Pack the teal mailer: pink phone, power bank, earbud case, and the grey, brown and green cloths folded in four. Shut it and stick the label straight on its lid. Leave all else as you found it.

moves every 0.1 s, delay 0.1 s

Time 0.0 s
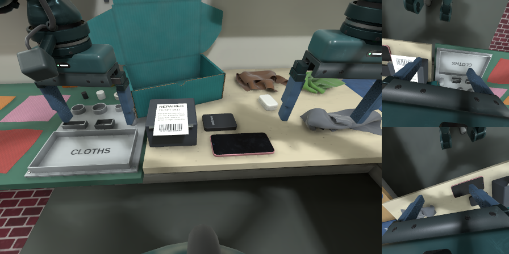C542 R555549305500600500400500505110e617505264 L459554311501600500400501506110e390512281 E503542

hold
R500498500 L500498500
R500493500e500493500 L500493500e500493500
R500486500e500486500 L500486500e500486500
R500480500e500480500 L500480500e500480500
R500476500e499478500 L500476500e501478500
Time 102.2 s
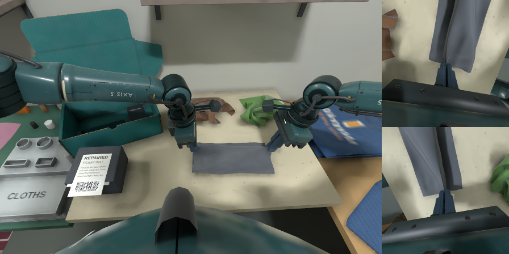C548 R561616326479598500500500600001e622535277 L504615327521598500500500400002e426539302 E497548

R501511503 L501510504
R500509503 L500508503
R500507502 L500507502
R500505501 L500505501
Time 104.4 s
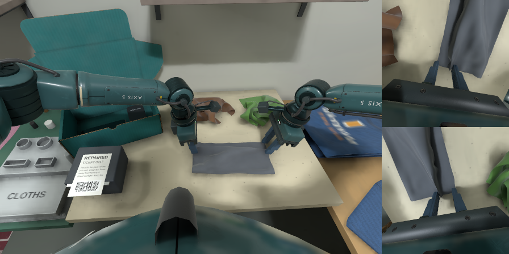C548 R562621332480598500500500600023e619536281 L505620333519598499500499400027e430542303 E497548

R498501497500500493500 L501500497501500506500
R498501497500500493500 L501500496500500507500
R498501496499500493500 L501500496500500508500
R498500495499500492500 L501500497500499508500
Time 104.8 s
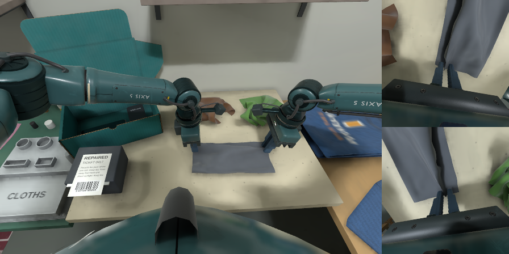C548 R561621330489599500500500600011e617535284 L505620331510599500500500400012e435539304 E497548

R497500496500500493500 L501500497500499507500
R498500498500500494500 L501500497500500505500
R499500498500500496500 L501500498500500504500
R500500499500500498500 L500500499
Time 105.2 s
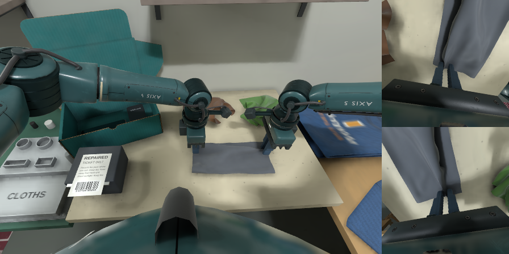C548 R560621329499600500500500600011e614534287 L506620330501600500500500400012e440538304 E497548

R500500499 L500500499500500501500
hold
hold
R500500500500500500494 L500500500500500500488
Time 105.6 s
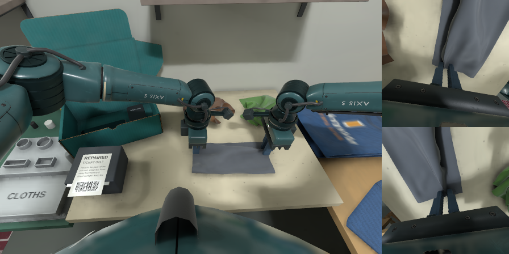C548 R560621328500600500500500600011e614534287 L506620330500600500500500400012e440538304 E497548

R500500500500500500494
R500500500500500500495
R500500500500500500495
hold
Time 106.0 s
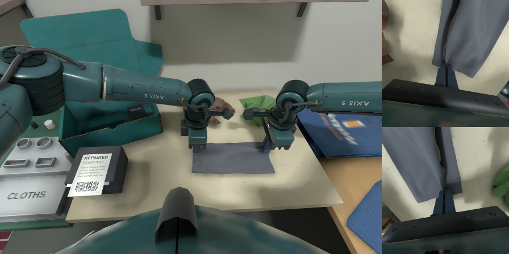C548 R560621329500600500500500600001e614534287 L506620330500600500500500400002e440538304 E497548

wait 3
L500500501
L500501502
R500501500 L500501503
L500501504
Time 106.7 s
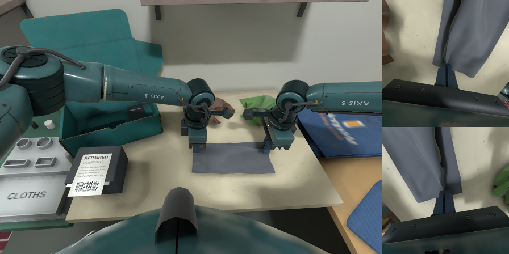C548 R560621329500600500500500600001e614534287 L506620330500600500500500400002e441538304 E497548

R501501500 L500501504
R501501500501500499500 L500502503
hold
hold
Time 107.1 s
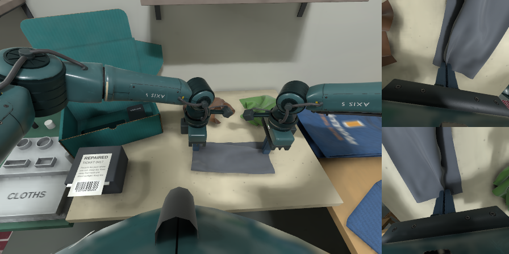C548 R560621329500600501500499600001e614534287 L506621332500600500500500400002e441539304 E497548

L500501500
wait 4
R500501500
hold
L500502500
R500501500499500500510 L500502500500501500510
R500500501499500500506 L500501501500501500506
R500500502500500500506 L500501502500500500506
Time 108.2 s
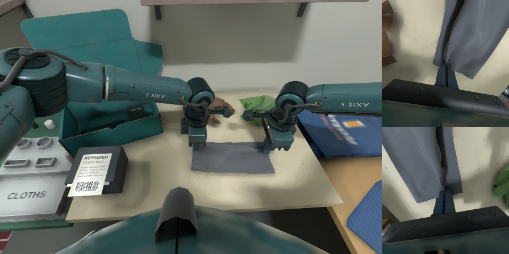C548 R560622328501600500500500600008e614535287 L506621332500600500499500400009e441539304 E497548

R500499503 L500500502500500500497
R500500503500500500504 L500501502500500500506
R500501502 L500501502
R500502502500500500503 L500501502500500499506
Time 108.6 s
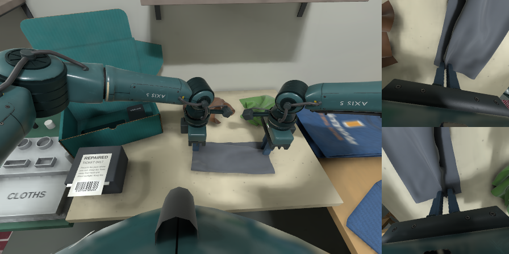C548 R560622330500600500500500600013e613535288 L506621333500600500500500400014e441539304 E497548

R500502502 L500501502
R500501503500499500504 L500502503500500500503
R500501503 L500502503
R500502502500500500504 L500502502500500500504
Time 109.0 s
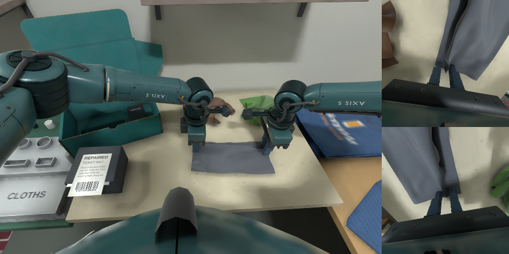C548 R560622331501600500500500600020e613535288 L506622334500600500499500400021e442540304 E497548

R500502502 L500502502
R500501502500500500504 L500502502500500500504
R500501503 L500501503
L500501502
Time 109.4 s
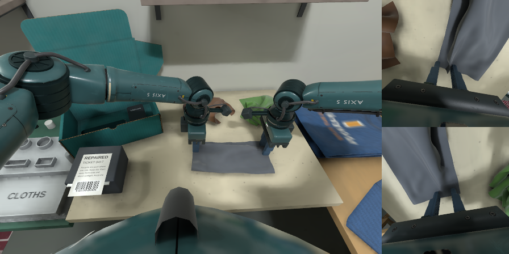C548 R560622331501600500500500600028e612535289 L506622335500600500499500400029e442540304 E497548

R500502502
L500501501
hold
hold
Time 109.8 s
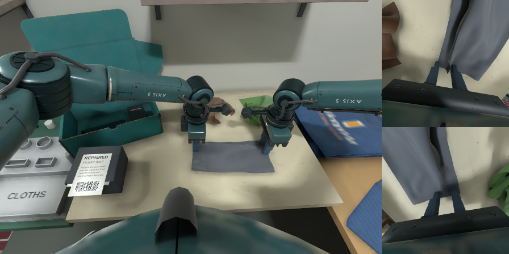C548 R560622332501600500500500600028e612535289 L506622335500600500499500400029e442540304 E497548

L500499500
L500498501
L500498503
L500498504
L501499504
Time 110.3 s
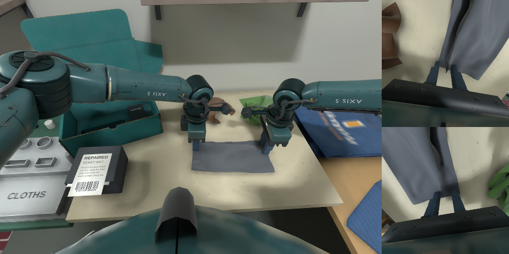C548 R560622332501600500500500600028e612535289 L506621336500600500500500400028e442540304 E497548

L501500505
L500500506
L500500506
L500500505
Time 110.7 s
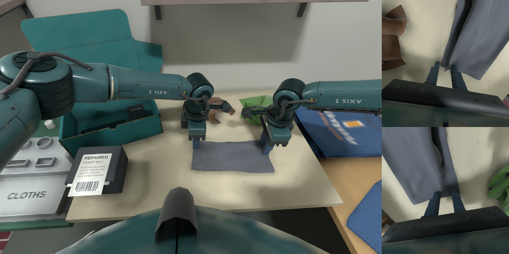C548 R560622332501600500500500600028e612535289 L506621337500600500499500400028e443540304 E497548

L500501504
L500501503
hold
hold
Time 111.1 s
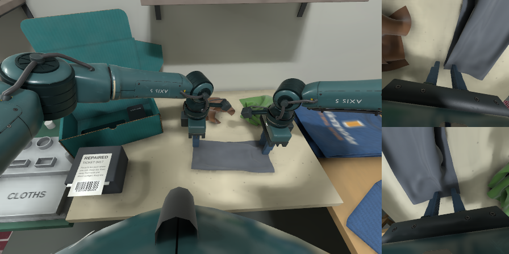C548 R560622332501600500500500600028e612535289 L506621339500600500499500400028e444541304 E497548

hold
R500497500 L500495500500499501500
R500491500 L500490500
R501484499 L501483500500501500500
R502479499500500501500 L501480499500502500522
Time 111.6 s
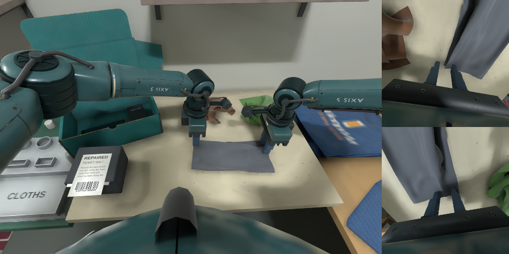C548 R560620332501600500500500600028e613534288 L506618339499600500500500400028e443538304 E497548

R504478499500498501500 L503481497500505500500
R508478498500496500500 L505484496500509500500
R511479497500495500500 L507488494500513500500
R513480497500494500500 L508490492500516500500
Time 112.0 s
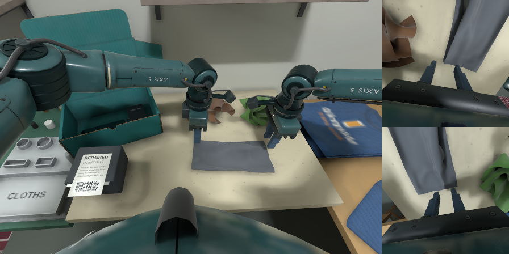C548 R563611331500600500496500600028e617530284 L507611338500600500490500400050e443534304 E497548

R515481497500493500500 L509490491500517500500
R515480497500493500500 L510490491499518500500
R515480496500493500500 L510491491499518500500
R515480497500493500500 L509491491500518501500
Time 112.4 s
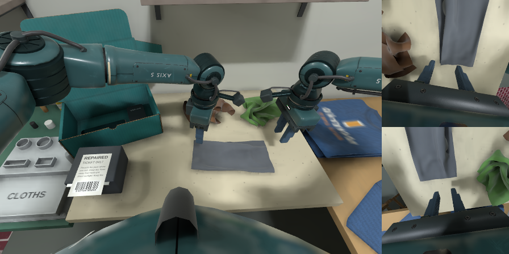C548 R569602330500600501486499599028e621528278 L511607334500600500466500406050e445533304 E497548

R515480497499492500500 L509491492500518501500
R515481497499492500500 L510491492500517500500
R514482497500493500500 L510493493499517500500
R514483496500493500500 L510494493499518500500
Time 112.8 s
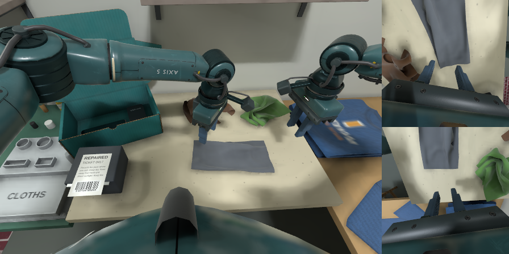C548 R575594329499600500476500597028e625527272 L515603331499600500443500418050e447531304 E497548

R514485496500493499500e505496490 L510497494500518500500
R513487497500493499500e505495490 L510499495500517500500
R512489497500492500500 L511501495500517500500
R512490496500492500500 L512502496500518500500
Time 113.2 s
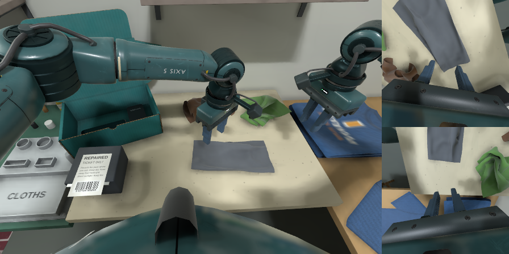C548 R580589328500600500467500594028e626526269 L519602328499600500426500432050e450531304 E497548

R512490496500493500500 L512503497500518500500
R512490497500493500500 L512504497499518500500
R512491497500493500500 L512504498499517500500
R512491497500493500500 L512504497500517500500
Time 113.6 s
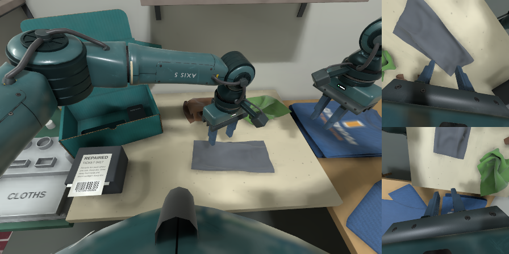C548 R585584326499600501456499590028e629526264 L524603327499600500410499457050e455533303 E497548

R512491496500492500500 L512504497500518500500
R512491496500492500500 L512504497500518500500
R512491496499493500500 L512504497500517500500
R512491497500493500500 L512503497500517500500
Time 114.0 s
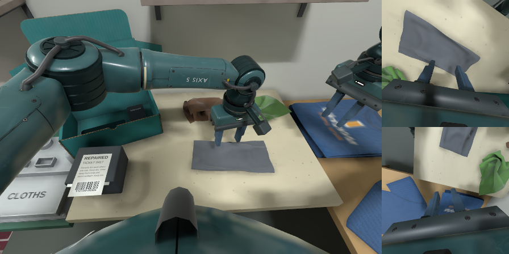C548 R590580324499600500446499584028e630527260 L529605326499600500402499481050e460535303 E497548

R510492498500494499500 L509503498500514500500
R507495498500496499500 L507502498500510500500
R503497499500498500500 L503502499500505500500
L501501500500502500500
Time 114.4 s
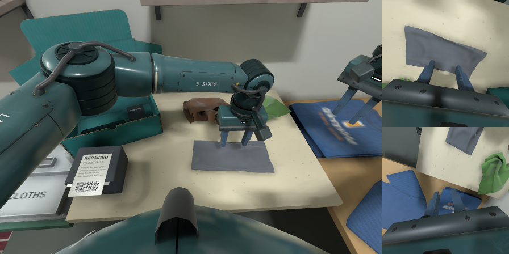C548 R594578323500600500440500580028e631527258 L533606325499600500400499499050e463536302 E497548

R500500500
hold
hold
L500504500
L500510500500501500500
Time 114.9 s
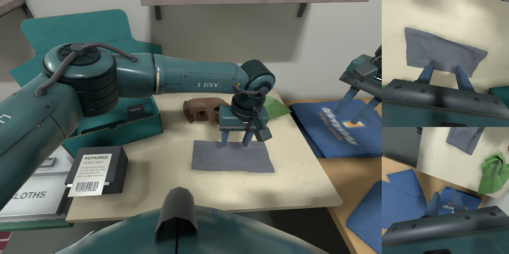C548 R594577323500600501440499580028e631527258 L533606325499600500400499500050e463536302 E497548

L500517500
L501520500500502499500
L501521500
L500519500500501500500
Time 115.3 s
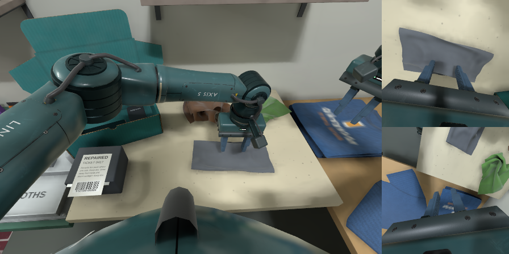C548 R594577323500600500440499580028e631527258 L533614325500600500400500502050e464541301 E497548

L500516500500501500500
L500513500
L500510500
L500506500
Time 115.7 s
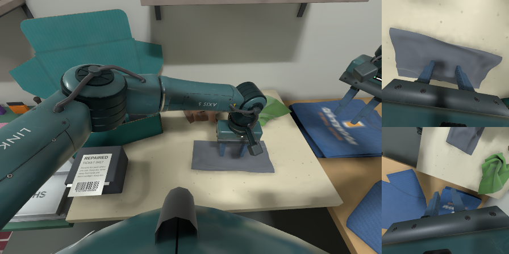C548 R594577323500600500440499580028e631527258 L533620325500600500400500503050e465543301 E497548

L500503500
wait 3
L500500500
L500501500
L500503500
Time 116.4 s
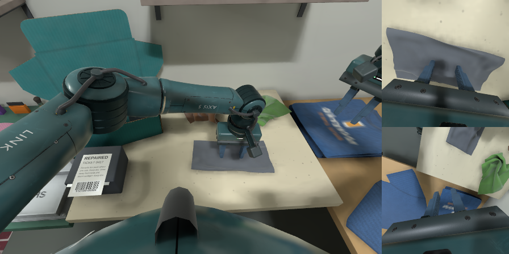C548 R594577323500600500440499580028e631527258 L533621325500600500400500503050e465545301 E497548

L500504500
L500503500
L500503500
L500504500500500500492
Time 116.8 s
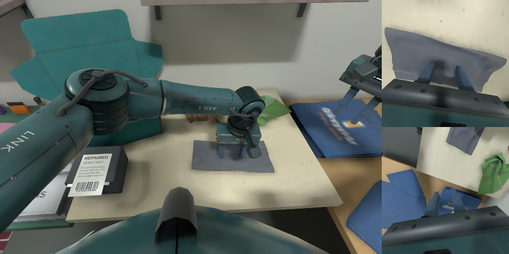C548 R594577323500600501440499580028e631527258 L533622325500600500400500503050e465545301 E497548

hold
L499503500
hold
L499503500500500501494
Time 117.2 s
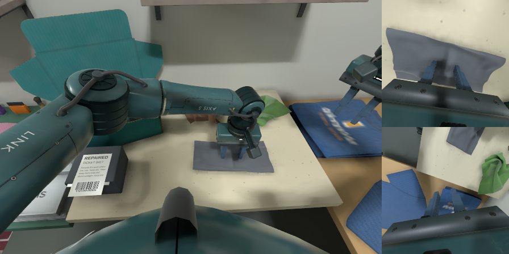C548 R594577323500600501440499580028e631527258 L534622325501600500400501503043e465545301 E497548

hold
hold
hold
L499503500500500500493
hold
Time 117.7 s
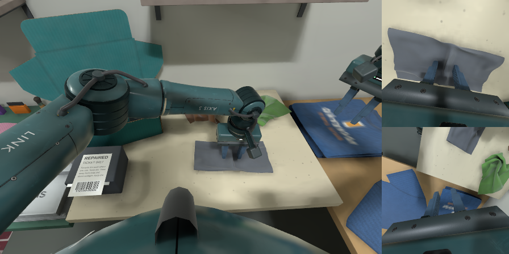C548 R594577323500600501440499580028e631527258 L534622325500600500400500503033e465545301 E497548

hold
hold
L499503500500500501494
hold
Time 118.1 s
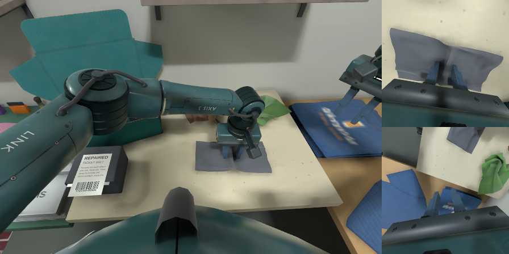C548 R594577323500600501440499580028e631527258 L534622325501600500400501503025e465545301 E497548

hold
hold
L499503500500500500494
hold
hold
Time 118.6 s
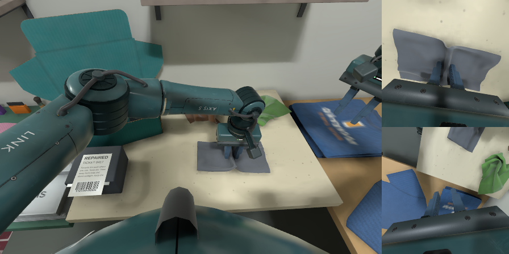C548 R594577323500600501440499580028e631527258 L534622325501600500400501503019e465545301 E497548

L499504500
L499503500500500501493
hold
hold
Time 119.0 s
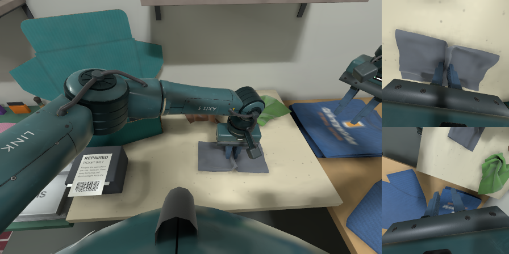C548 R594577323500600501440499580028e631527258 L534622325500600500400500503013e465545301 E497548

L499504500
L499504500499500500494
L499503500499500500494
hold
hold
